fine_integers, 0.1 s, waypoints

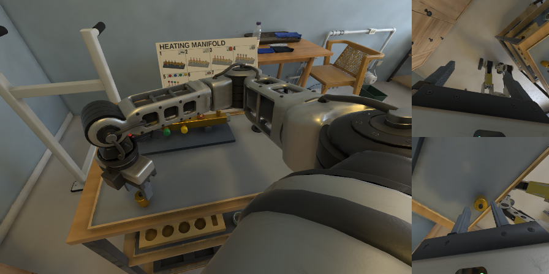R 370 -110 877, 0 0 -100, -95 -30 0, 46. L 364 275 1073, 0 0 -100, 0 -100 0, 110. Base. Head -47 43. Camera 97 -60 1266, 50 -53 -69, -73 -69 0
36991,-10981,87670,-25372,18520,-3,4586,36423,27522,107295,31410,14,10,11000,0,0,0,-8145,7561

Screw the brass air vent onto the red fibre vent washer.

36948,-10966,86166,-25379,18502,-4,4586,36423,27522,107296,31411,13,10,11000,-3,0,0,-8085,7564
